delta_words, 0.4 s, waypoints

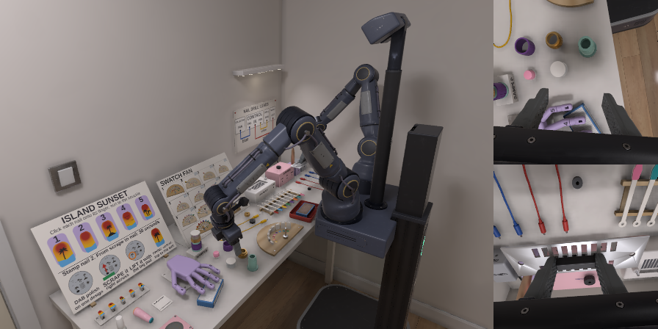R 290 629 1605, -29 93 22, -61 0 -79, 49. L -74 642 876, 11 94 33, 59 21 -78, 69. Base. Camera 1595, -1 37 93, 100 3 0

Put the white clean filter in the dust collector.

R right 0 tipaway 0 close 10 L left 56 down 8 near 100 tipnear 3 ccw 29 tipright 9 B500500500
